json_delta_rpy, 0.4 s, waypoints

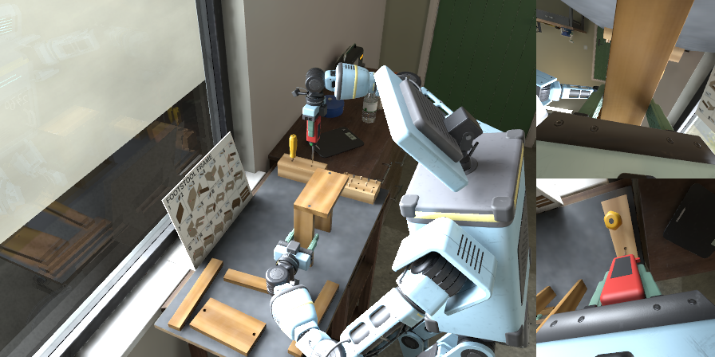R 599 -366 1088, 0 0 -100, 0 -100 0, 42. L 454 49 970, 1 -100 1, 100 1 0, 64. Base. Camera 37 1063 2078, 37 -69 -62, -89 -45 -4

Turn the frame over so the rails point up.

{"right": {"position": {"x": 1.5, "y": -0.3, "z": -36.4}, "grip": 0.29}, "left": {"position": {"x": 0.3, "y": 0.8, "z": -0.6}, "rotation": {"roll": 0.6, "pitch": -0.3, "yaw": 0.1}, "grip": 0.49}, "base": {"forward": -0.1, "left": -0.2, "turn_left": 0.0}}
